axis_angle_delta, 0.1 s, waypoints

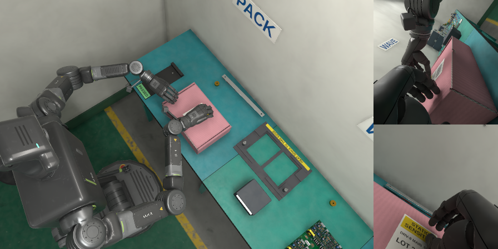R 610 69 104, 54 7 -84, 83 11 55, 12, tips 15 36 123, 21 63 126, 4 63 125, -12 64 121, -28 65 109. L 501 221 82, 47 -38 -80, -12 87 -48, 47, tips 15 -16 124, 21 -78 125, 4 -78 125, -12 -79 122, -27 -80 110. Base. Camera 288 -314 1244, 18 30 -94, 88 -47 1

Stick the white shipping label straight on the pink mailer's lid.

right position: -2.1 -0.1 -0.4; rotation: -0.74 0.68 -0.01 0.4; gripper: 2.2; thumb: -0.1 -1.0 0.3; index: 0.0 -0.1 -0.1; middle: 0.0 0.0 -0.1; ring: 0.0 0.1 0.0
left position: 0.0 0.1 -0.5; rotation: 0.88 0.30 0.37 0.9; gripper: 3.3; thumb: 0.0 0.0 0.0; index: 0.1 0.8 -0.2; middle: 0.0 0.0 0.0; ring: 0.0 0.0 0.0; little: 0.0 0.0 0.0
base: 0.0 0.0 0.0
